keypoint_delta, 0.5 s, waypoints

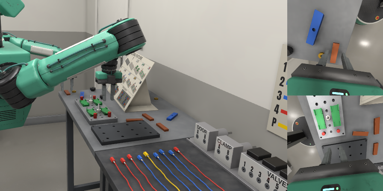R -137 415 1311, 0 100 0, 91 0 41, 26. L -434 517 1769, 0 100 0, -91 0 -42, 44. Base. Camera 549, 2 29 96, 100 -6 0

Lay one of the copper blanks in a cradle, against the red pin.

R500500500 L501518499 B500500500
